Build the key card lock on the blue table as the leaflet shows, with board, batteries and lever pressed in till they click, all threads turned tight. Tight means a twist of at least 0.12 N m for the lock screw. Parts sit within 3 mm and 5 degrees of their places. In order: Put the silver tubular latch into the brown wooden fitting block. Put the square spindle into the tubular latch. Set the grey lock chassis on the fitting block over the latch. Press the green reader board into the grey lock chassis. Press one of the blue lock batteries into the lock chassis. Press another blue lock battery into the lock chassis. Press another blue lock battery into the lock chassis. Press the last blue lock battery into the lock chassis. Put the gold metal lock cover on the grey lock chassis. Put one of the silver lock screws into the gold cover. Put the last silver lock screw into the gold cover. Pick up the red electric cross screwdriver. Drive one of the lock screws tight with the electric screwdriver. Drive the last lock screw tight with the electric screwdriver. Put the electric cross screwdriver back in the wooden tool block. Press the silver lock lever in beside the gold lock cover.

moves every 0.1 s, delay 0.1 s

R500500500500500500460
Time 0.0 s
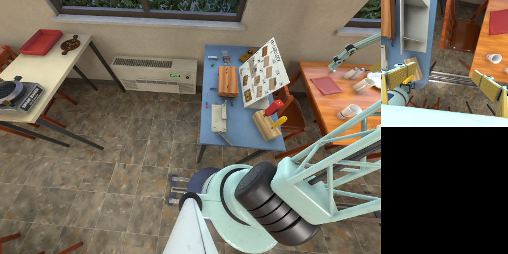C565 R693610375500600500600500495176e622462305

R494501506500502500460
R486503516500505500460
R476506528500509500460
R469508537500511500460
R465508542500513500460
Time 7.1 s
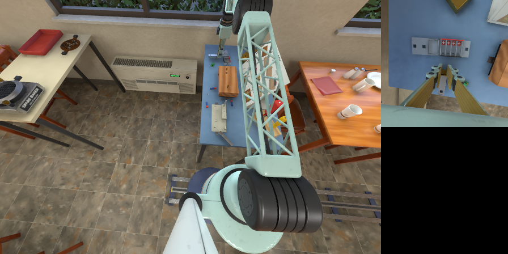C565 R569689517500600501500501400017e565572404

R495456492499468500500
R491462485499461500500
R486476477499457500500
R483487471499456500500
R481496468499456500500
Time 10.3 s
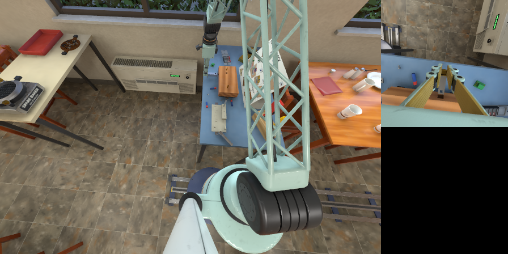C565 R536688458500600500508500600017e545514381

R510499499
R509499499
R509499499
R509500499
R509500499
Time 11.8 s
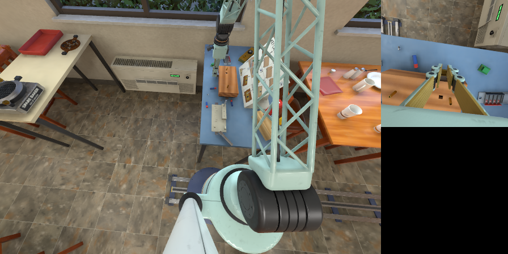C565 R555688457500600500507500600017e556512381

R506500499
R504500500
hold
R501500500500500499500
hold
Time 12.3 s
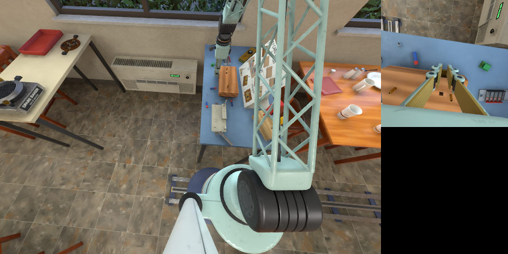C565 R557688456501600500507500600017e557512381

hold
R501500500500500500510
R501500500500500500508
hold
hold
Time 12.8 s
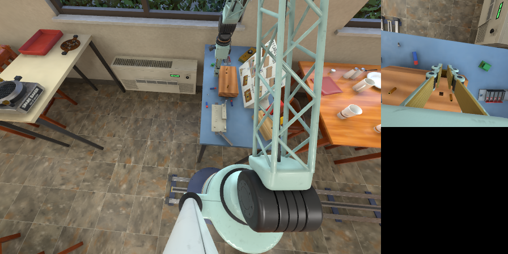C565 R557688457501600500507500600024e558512381

R499499500
R496491500
R493481500500501500500
R494468499500505502500
R497459500500511505500
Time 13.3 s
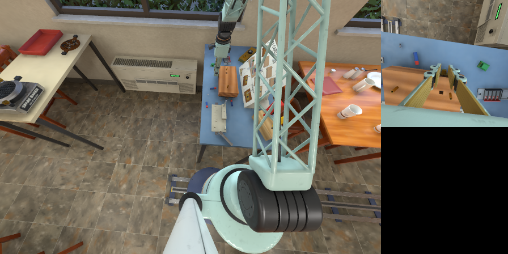C565 R556684457501600500508500600026e557510379

R499450500502521509500
R499448499503531512500
R498458498505538513500
R498472498507542513500
R497486496508545512500
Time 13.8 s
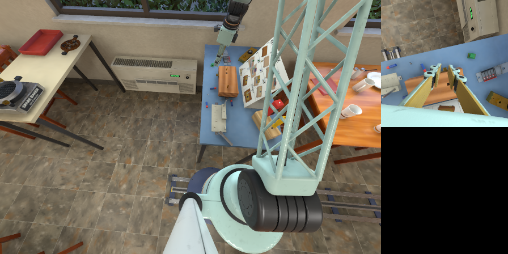C565 R554661456488599509549498587026e562493366

R497494495510545510500
R497498496511545507500
R499499495511542505500
R499499496508530502500
R500500497505517500500
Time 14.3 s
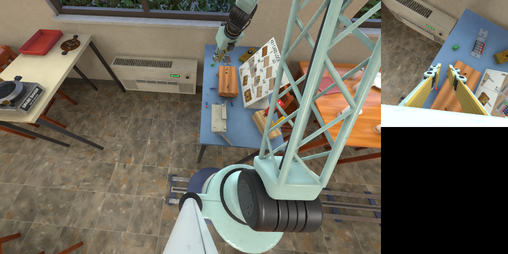C565 R553657454490592537597500525026e561481356

R500501499502509500500
R500502498501505500500
hold
hold
hold
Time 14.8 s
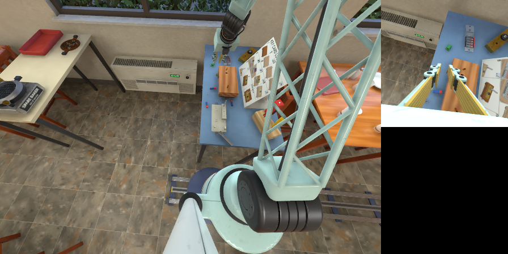C565 R553657453497590543600500506026e557480354

hold
hold
hold
R499501499498503504500
R497501498496507508500
R496501498494509509500
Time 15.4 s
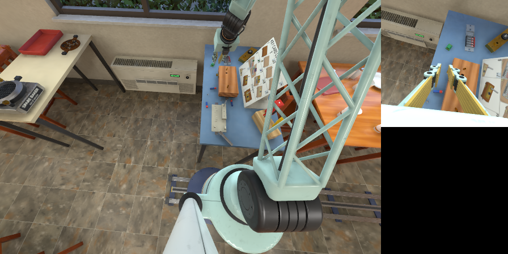C565 R553657453496591542600502505026e557480355

R496501498492510508500
R497502498491510507500
R497504497491511507500
R496505497490513506500
R495506497489514504500
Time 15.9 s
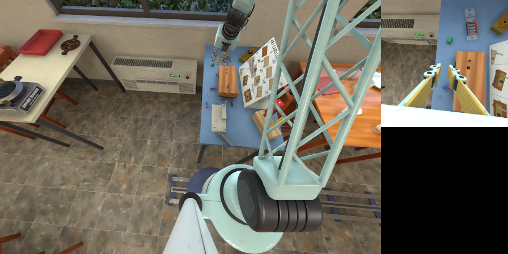C565 R550658451490595529597516482026e559483357

R495508497488514502500
R496508496487515500500
R497509496487517498500
R497511496487518494500
R497511496488518491500
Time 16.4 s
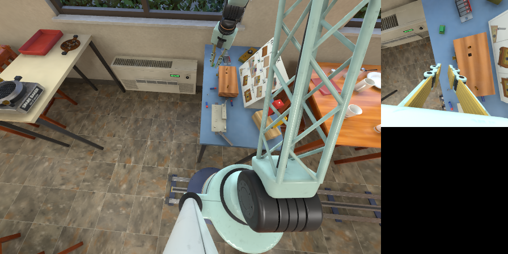C565 R549662450493599512589511456026e556489363

R497512496489518488500
R498513496490518485500
R498515496492518482500
R498516496495518479500
R499516495497518476500
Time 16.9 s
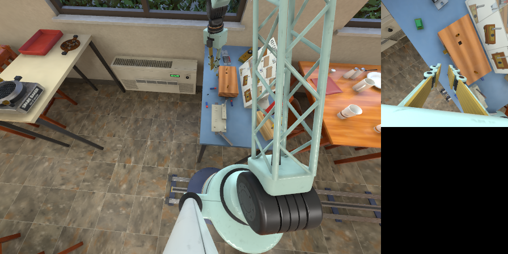C565 R548668447515598491569483429026e544501372

R498517495500518474500
R498518496502517472500
R499518495505515470500
R500519496509513468500
R500520495512512466500
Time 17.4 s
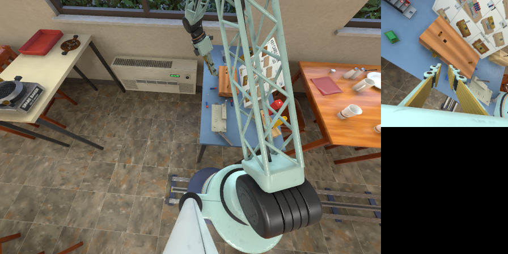C565 R548677445552583481529462413026e524521382

R499520495515510466500
R499522496517507466500
R500520495518504469500
R500519496517501472500
R501514497515499478500
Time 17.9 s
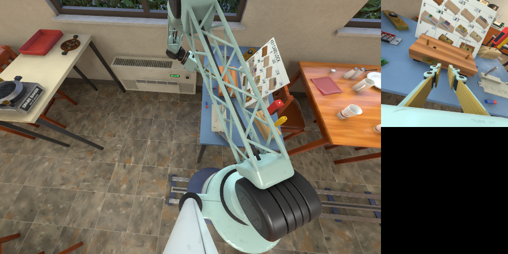C565 R548687443588545487493485401026e499558388

R500511497511498484500
R500507498506498491500
R500503499
hold
R501500499500500500500
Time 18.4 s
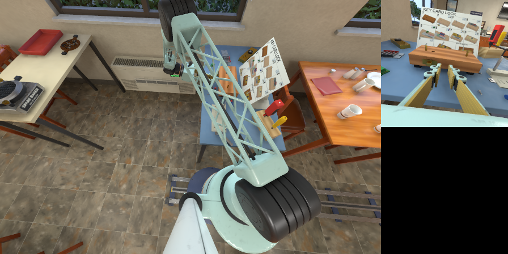C565 R548691442596528494493500400026e494568389

hold
hold
hold
R500490500
R500479500
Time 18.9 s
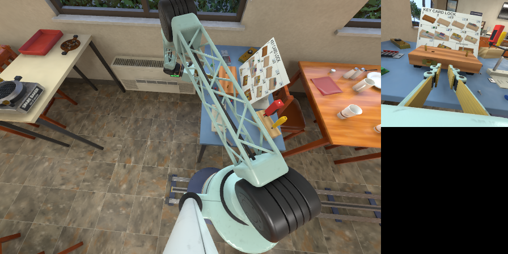C565 R548691442596528494493500400026e494567389

R500467499
R500462500
R500460500
R500464500
R500474500
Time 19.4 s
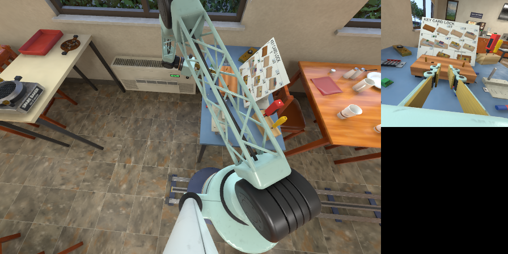C565 R548675442596529495494500400026e495554386

R500484500
R500491501
R500495500
hold
R500499500
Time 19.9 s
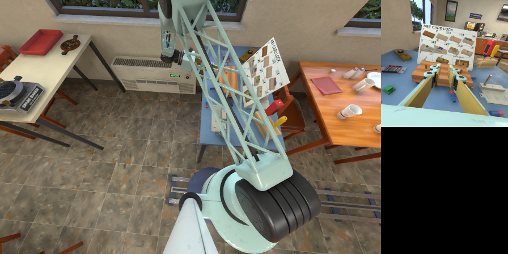C565 R548666442596528494494500400026e496547384

hold
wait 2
B500495501
B500487504
B499476507
B499466510
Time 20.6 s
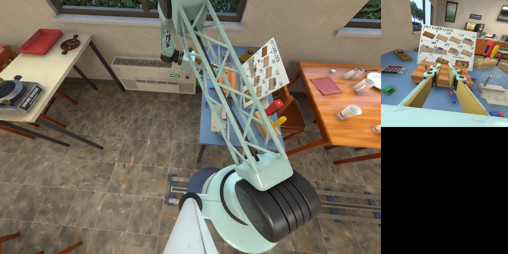C565 R548666442596528494493500400026e496547384

B499458512
B498450514
B497444516
B496439518
B495436519
